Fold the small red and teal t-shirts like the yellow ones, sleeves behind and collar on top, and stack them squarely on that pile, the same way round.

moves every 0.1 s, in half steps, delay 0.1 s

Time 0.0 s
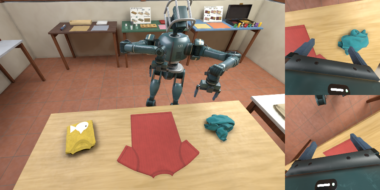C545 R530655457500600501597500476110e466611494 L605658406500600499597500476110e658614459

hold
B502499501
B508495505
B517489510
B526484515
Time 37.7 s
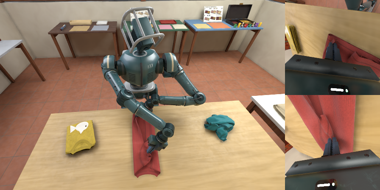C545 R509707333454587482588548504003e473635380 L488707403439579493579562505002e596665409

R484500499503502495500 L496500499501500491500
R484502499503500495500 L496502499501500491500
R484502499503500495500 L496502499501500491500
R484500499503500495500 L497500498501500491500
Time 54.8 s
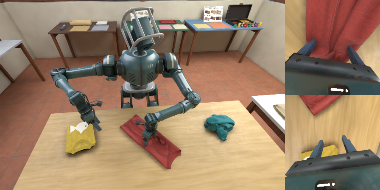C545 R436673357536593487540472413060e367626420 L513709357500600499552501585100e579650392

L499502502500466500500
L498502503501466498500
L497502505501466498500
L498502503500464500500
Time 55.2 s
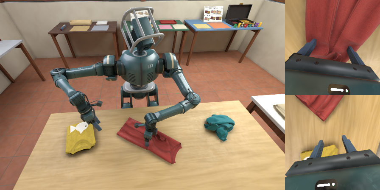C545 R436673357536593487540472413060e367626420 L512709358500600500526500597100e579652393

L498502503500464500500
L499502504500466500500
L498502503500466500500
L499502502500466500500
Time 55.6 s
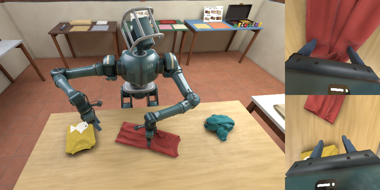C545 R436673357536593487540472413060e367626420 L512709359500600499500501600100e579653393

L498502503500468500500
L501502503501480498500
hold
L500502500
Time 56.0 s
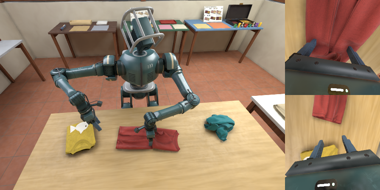C545 R436673357536593487540472413060e367626420 L512709359500600500485500599100e579654393

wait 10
L500502500502498501500
L499502502500486500500
L498502503500472500500
L497502505500466500500
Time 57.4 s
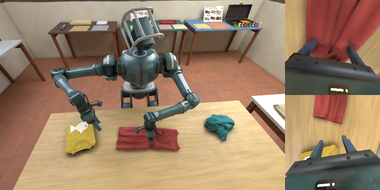C545 R436673357536593487540472413060e367626420 L511709359500600499478501598100e579654393

L497502505500466500500
L497502505500466500500
L497502505500466500500
L497502505500466500500
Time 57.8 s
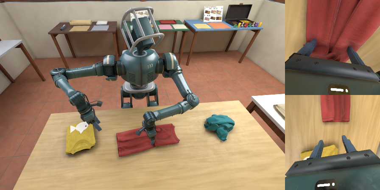C545 R436673357536593487540472413060e367626420 L511709360500600499454501589100e578655394

L497502505500464500500
L497502505500464500500
L497502505500466500500
L498502503500466500500
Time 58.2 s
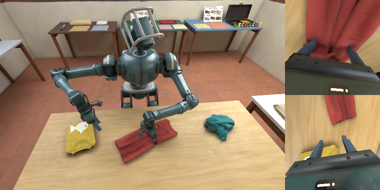C545 R436673357536593487540472413060e367626420 L510709361500600499433501574100e578656394

L498502503500466500500
L498502503500466500500
L496502502500466500500
L496502502500466500500
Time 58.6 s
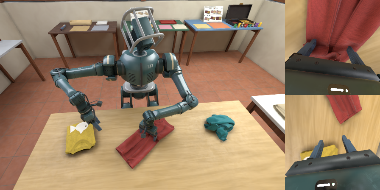C545 R436673357536593487540472413060e367626420 L510709362500600499414500552100e577658395

L498502503500464500500
L498502503500464500500
L498502503500466500500e494518506
L498502503500466500500
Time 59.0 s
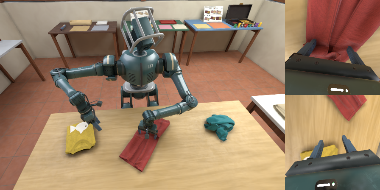C545 R436673357536593487540472413060e367626420 L509709362500600499405500530100e577659395

L496502502500466500500
L498502503501466498500
L499502502501466498500
L500502500500466500500
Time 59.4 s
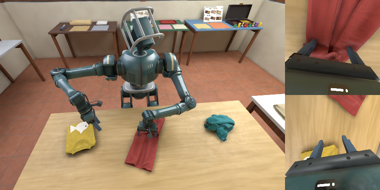C545 R436673357536593487540472413060e367626420 L509709363500600500400500502100e576662396

L500502500500466500500
L499502502500464500500
L499502502500464500500
L500502500500466500500
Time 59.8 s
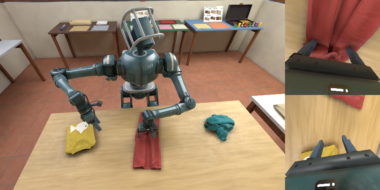C545 R436673357536593487540472413060e367626420 L509709363500600500402500479100e576664396

L500502500500470500500
L500502500500490500500
L500502500500512500500
L500502500500522500500
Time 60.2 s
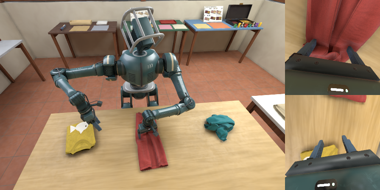C545 R436673357536593487540472413060e367626420 L509709363499600500405499468100e575665397

L500502500500522500500
L500502500500524500500
L501502498500522500500
L501502498500514500500
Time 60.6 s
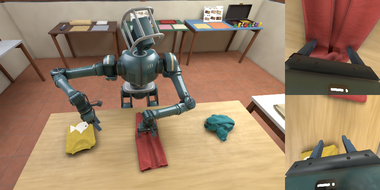C545 R436673357536593487540472413060e367626420 L509709363499600500402499483100e576664396

hold
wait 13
B499500500
B497500500
B496500500
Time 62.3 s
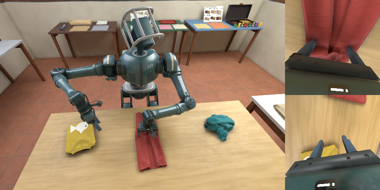C545 R436673357536593487540472413060e367626420 L509709363499600500401499486100e576663397

B495500500
B493500500
B492500500
B491500500
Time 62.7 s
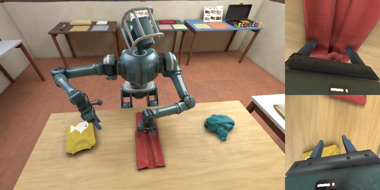C545 R436673360536593487540472413060e366626423 L508709366499600499401499486100e575663400

B491500500
B490500500
B490500500
B490500500
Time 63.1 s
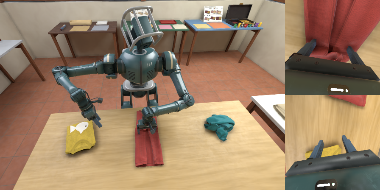C545 R436673364536593487540472413060e366626427 L508709370499600499401499486100e575663404

B490500500
B490500500
B491500500
B492500500
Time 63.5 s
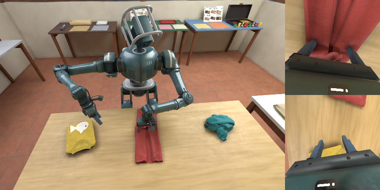C545 R435673368536593487540472413060e365626432 L507709374499600499401499486100e575663408

B493500500
B494500500
B495500500
B496500500
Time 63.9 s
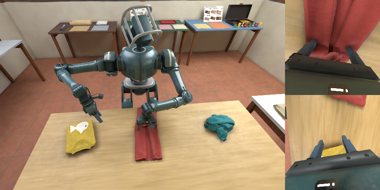C545 R435673371536593487540472413060e365626434 L507709377499600499401499487100e574663411

B497500500
B498500500
B491500500
B478500500
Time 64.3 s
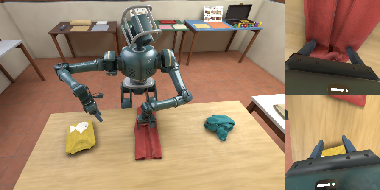C545 R435673373536593487540472412060e365626436 L507709379499600500401499486100e574663413

B468500500
B471500500
B485500500
hold
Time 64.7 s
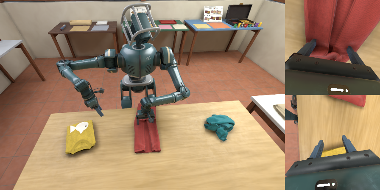C545 R433673385536592486540472413060e364626448 L506709391500600499401499487100e573664424

hold
hold
hold
hold
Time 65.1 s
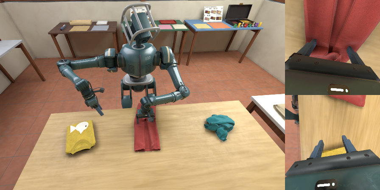C545 R433673384536593487540472413060e364626447 L506709390499600500401499487100e573663423

L500500500
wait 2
L501502503500496500500
L500502507500490500500
L499502509500488500500
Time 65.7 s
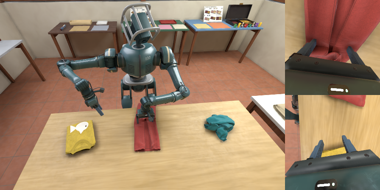C545 R433673384536593487540472413060e364626447 L506709391499600500401499483100e573664424

L499502509500488500500
L499500509501488498500
L498500506501490498500
L498502503500490500500
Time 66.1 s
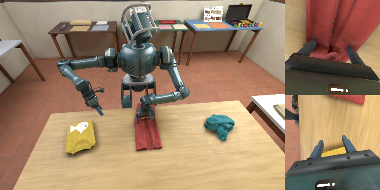C545 R433673384536593487540472413060e364626447 L505709393500600500403500475100e573665424

L499502502500490500500
L502502501500492500500
hold
hold
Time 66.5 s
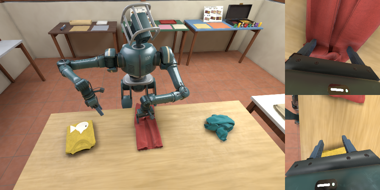C545 R433673384536593487540472413060e364626447 L505709393500600500405500470100e573665424

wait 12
L500476500
L500452500e505458482
L498448499e508442477
L500454500500502500497e509446482
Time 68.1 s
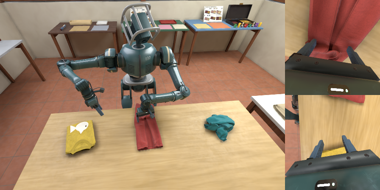C545 R433673384536593487540472413060e364626447 L505704393500600500405500470100e574661423

R509502501501502498500 L500464500496516499500e509462489
R519504500501504498500 L503472499490530501495
R522504500501506498500 L504476501490534501500
R521502502501506496500 L507476500490534501497
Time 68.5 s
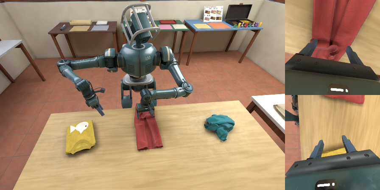C545 R436674384536592487538472412060e364625445 L506695393499600495401499484094e577651420

R521504502501506496500 L509478501489536502500
R521504502502504497500 L512478500487536501497
R522504500502504497500 L513480499488536500500
R522504500501506498500 L514482500490536501497
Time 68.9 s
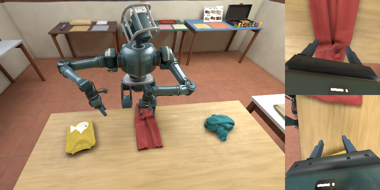C545 R441674384538591486533473410060e365625443 L508690393496599486401498512088e582648421

R521504502501506498500 L519482500489536502500
R521504502501506496500 L522482500487534501497
R521504502501506496500 L523482501488534500500
R521504502502504497500 L523484501490536501497
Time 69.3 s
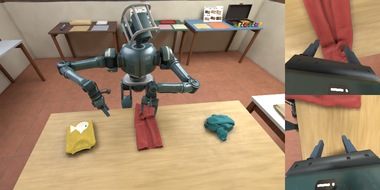C545 R445675384539591485528472408060e366625441 L512686393491597479407500538082e589646425

R522502500502504497500 L526484500490536501500
R522502500499506497500 L528486501487534501497
R521504502499506497500 L531486501487534501500
R521504502502504497500 L532488502490536501497
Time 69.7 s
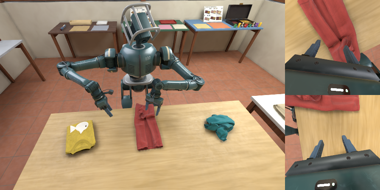C545 R450676385541590484524472407060e368625439 L518682394485595473421504561076e598644431

R522504500502504497500 L535490501490536501500
R522504500501506498500 L535490501490536501496
R521504502501506498500 L538490501487536501500
R521504502501506496500 L539492502487536501497
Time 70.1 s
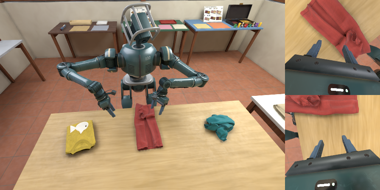C545 R454677385542589484521473406060e369625436 L525680394478593471438509578069e605643437

R521504502501506496500 L542494501490536501500
R519502500502504497500 L542494501490536501497
R522502500502504497500e508490488 L545496501487534501500
R522504500501506498500e509492487 L547496502487534501497
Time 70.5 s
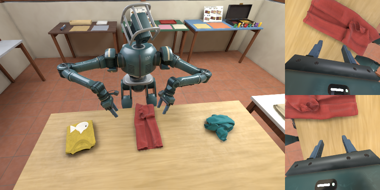C545 R458677385543588483516474405060e371625434 L534678394469590470461517591063e614642449

R521502502499506497500e510496488 L548498503490536501500
R521502502501504496500e507502490 L547498502490534501500
R512502500501502498500e504500493 L528500501493522500500
L510500499
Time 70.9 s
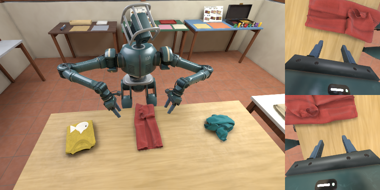C545 R463678385545587482511474404060e373624431 L545678394461587471487526596060e621641462

hold
hold
R500500500
B492502500
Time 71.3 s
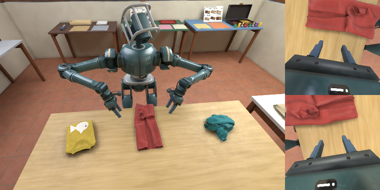C545 R463678385545588482511474404060e373624431 L545678394460587472489526596060e621641462

B479505500
B464508500
B453510500
B446512500
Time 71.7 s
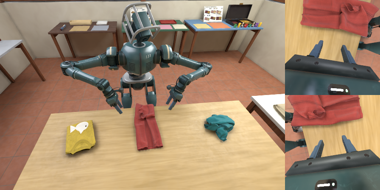C545 R465678399545588482511475404060e375624445 L547678408460587472489526596060e622641476

B445512500
B447511500
B454510500
B465508500
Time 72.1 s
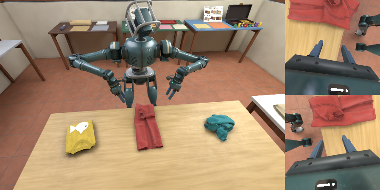C545 R467678421545588482511474404060e376624463 L549678430460587472489526596060e624641494

B480505500
B493501500
hold
hold
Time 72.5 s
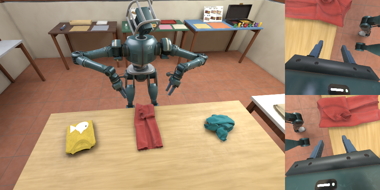C545 R468678428545588482511474404060e377624474 L550678438460587472489526596060e625641505

hold
hold
hold
R492528512492500497503 L499528509493500500503
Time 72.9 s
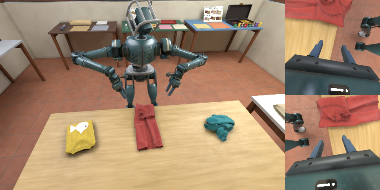C545 R468678428545588482511474404060e377624474 L550678437460587472489526596060e625641505

R486556522484498495504 L498556521484502502504
R485564526483498493500 L497566527482502502500
R488560526483498493500 L496562524480502501500
R491556525483498493500 L497558522482502502500
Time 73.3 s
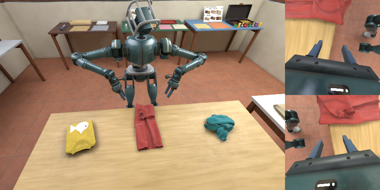C545 R465691433549583472511462408064e372630481 L549691442459583461490538592064e628644514

R492552523482498495504 L497552519482502502504
R493548522482498495500 L498548518482500502500
R494544520483498493500 L498544518482500502500
R496538517483498493500 L497538515481502500500
